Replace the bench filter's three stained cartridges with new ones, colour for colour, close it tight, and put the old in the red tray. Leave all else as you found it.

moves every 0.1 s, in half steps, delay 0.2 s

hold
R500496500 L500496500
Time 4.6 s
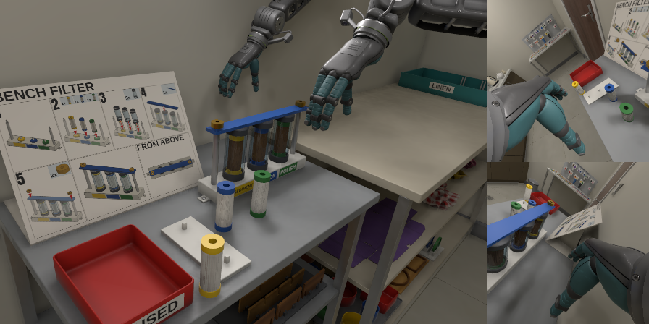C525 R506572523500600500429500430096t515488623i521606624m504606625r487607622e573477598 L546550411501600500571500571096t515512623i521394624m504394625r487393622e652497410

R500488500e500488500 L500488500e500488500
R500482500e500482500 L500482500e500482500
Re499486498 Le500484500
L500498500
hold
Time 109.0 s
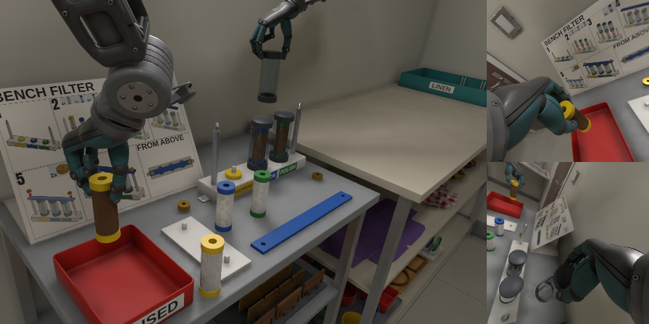C525 R522542510500600500404500474050t515511624i524575625m507576625r490543556e613441547 L452576371500600500586500449029t516475624i524430626m506430625r490457556e454446322

Lt501485496i499508498m500507498
L497502497
hold
L500500500
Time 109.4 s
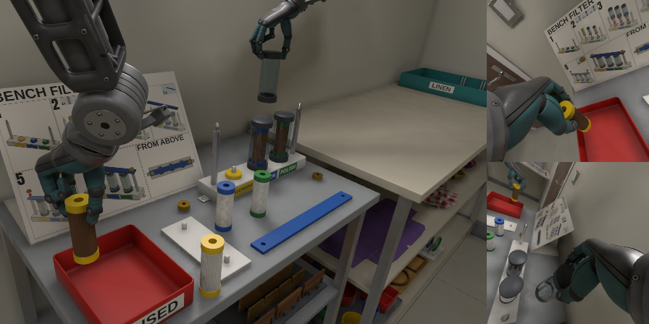C525 R522542510500600500404500474050t515511624i524575625m507576625r490543556e613441547 L446581367500600500587500451029t516475624i524430625m506430625r490457556e455450322

L500502500
L500522500
L499546498t502484496
L499562498
L499564496
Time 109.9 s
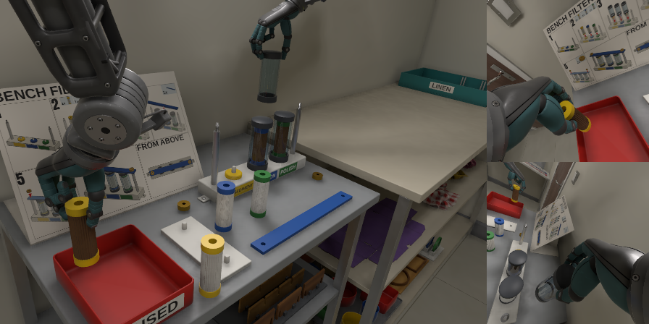C525 R522542510500600500404500474050t515511624i524575625m507576625r490543556e613441547 L446584367500600500587500451029t516475624i524430625m506430625r490457556e456451322

L499552498
L502538499t501487497i498507498m500506498
L498518501t500495499i499503499m500502499
L498506501t500501500i500499500m500499500
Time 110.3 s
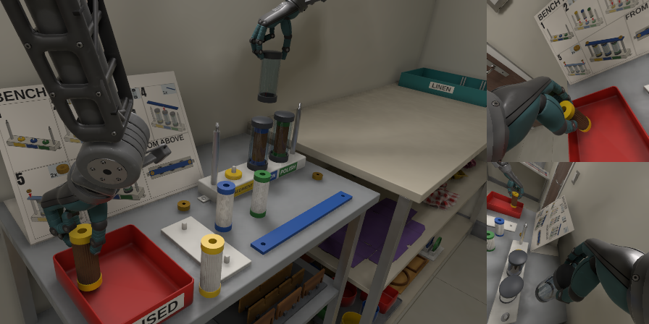C525 R522542510500600500404500474050t515511624i524575625m507576625r490543556e613441547 L446596366500600500587500451030t516475624i524430625m506430625r490457556e462462324

Lt500503500i501497500m500497500
Lt500504500i500495500m500495500
Lt500506500i500495500m500495500r500502504
Lt500504500i499498500m500498500r500501505
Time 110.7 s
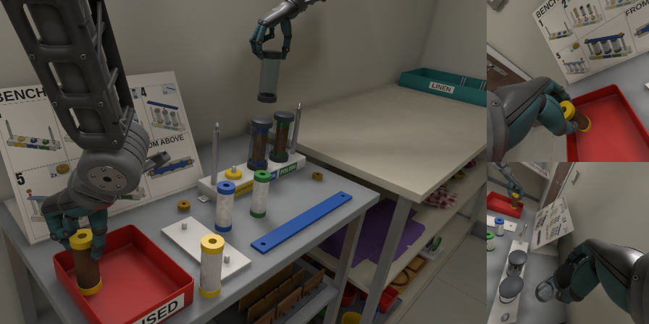C525 R522542510500600500404500474050t515511624i524575625m507576625r490543556e613441547 L446597366500600500587500451035t516478624i524428625m506428625r490457556e463465324

Lr500501505
Lr500501505
Lt499500500r500501505
hold
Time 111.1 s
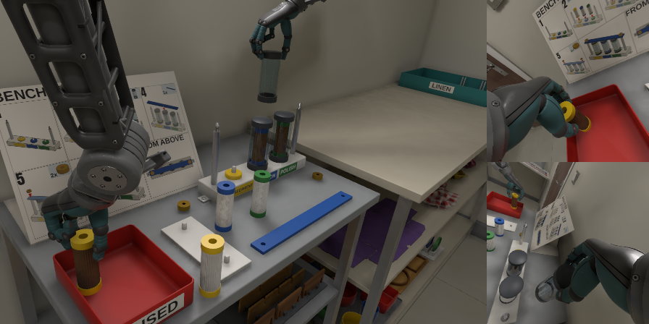C525 R522542510500600500404500474050t515511624i524575625m507576625r490543556e613441547 L446597366500600500587500451042t516482624i524425625m506424625r490459561e463465324

hold
L500482500
L500462500
L502446499500502500500
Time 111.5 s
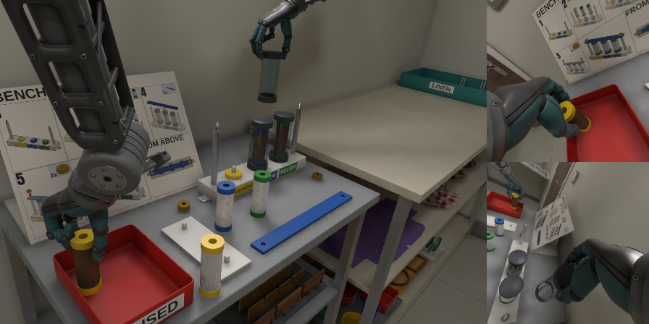C525 R522542510500600500404500474050t515511624i524575625m507576625r490543556e613441547 L446597366500600500587500451042t515482624i524425625m506425625r490459566e463465324

L511448502500504500500t500506500i500494500m500494500
L544462505500506500500e483470495
L577478509500508500500
L603492510500510500500
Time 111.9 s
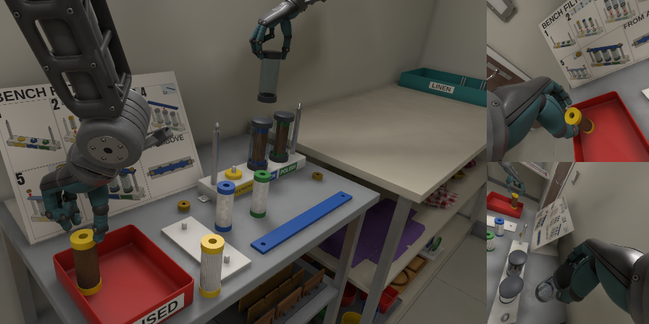C525 R522542510500600500404500474050t515511624i524575625m507576625r490543556e613441547 L447587367500600500586500449048t515485625i524421625m507421626r490459566e459456322

L612498511500512500500
L614500510500512500500
L614500510500510500500
L614500510500510500500
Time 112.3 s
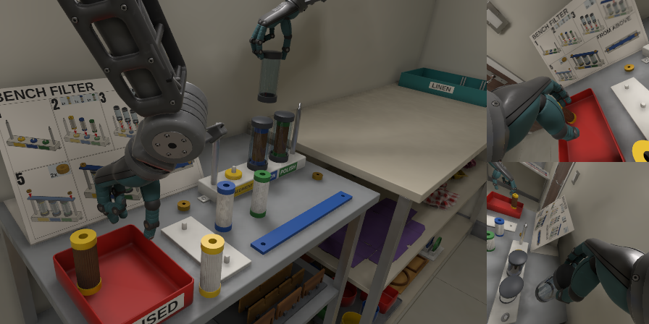C525 R522542510500600500404500474050t515511624i524575625m507576625r490543556e613441547 L468585369500600500582500443054t515488624i524419625m507419625r490459566e461457321

L610500512502510499500
L590500508502508499500
L561500506500506500500
L530500502
